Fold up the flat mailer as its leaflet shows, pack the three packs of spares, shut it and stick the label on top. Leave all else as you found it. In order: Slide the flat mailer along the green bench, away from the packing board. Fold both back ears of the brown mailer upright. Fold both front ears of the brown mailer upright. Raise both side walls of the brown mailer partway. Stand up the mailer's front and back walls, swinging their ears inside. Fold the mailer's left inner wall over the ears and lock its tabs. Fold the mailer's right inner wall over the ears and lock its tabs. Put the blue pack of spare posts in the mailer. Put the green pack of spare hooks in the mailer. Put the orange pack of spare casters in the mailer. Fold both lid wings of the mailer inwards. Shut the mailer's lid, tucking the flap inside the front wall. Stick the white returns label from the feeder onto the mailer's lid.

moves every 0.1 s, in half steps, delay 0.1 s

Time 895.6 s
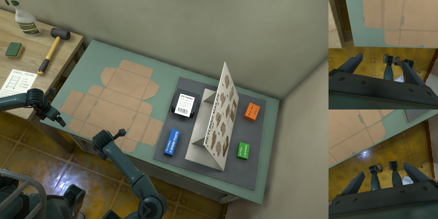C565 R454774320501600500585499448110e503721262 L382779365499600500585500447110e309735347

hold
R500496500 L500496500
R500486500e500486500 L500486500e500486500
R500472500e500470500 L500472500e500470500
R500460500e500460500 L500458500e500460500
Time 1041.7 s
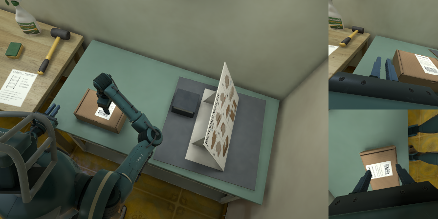C565 R448769380500600500470500405069e498744332 L379785387530526592595501469014e292743339

hold
hold
hold
hold
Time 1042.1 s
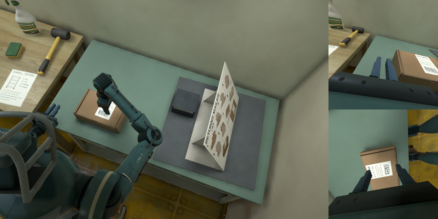C565 R448769380500600500470500405069e498744332 L379785387530526592595501469014e292743339

hold
hold
hold
hold
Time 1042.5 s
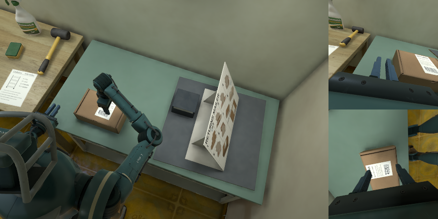C565 R448769380500600500470500405069e498744332 L379785387530526592595501469014e292743339

done
